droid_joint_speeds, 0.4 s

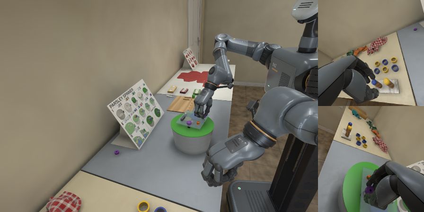R joints 93 58 -97 131 51 -47 70, 468 41 181, -1 1 -100, 74 67 0, 16, tips 17 30 123, 25 63 124, 6 63 124, -13 42 57. L joints 98 126 -102 100 -80 52 -172, 475 519 289, -1 -1 -100, -97 -25 1, 23, tips 16 -27 124, 25 -67 125, 6 -67 125, -13 -40 66. Torso joints 692. Base. Camera 564 835 662, 15 -87 -47, -99 -13 -7

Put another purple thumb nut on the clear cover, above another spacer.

[-0.02, -0.01, -0.01, -0.01, -0.03, 0.00, 0.01, 0.99, 0.000, 0.000, 0.000, 0.000, 0.000, 0.000, 0.000, 0.000, 0.000, 0.000, 0.000, 0.000, 0.00, 0.00, 0.00, 0.00, 0.00, 0.00, 0.00, 0.76, 0.000, 0.000, 0.000, 0.000, 0.000, 0.000, 0.000, 0.000, 0.000, 0.000, 0.000, 0.000, 0.000, 0.000, 0.000, 0.000]
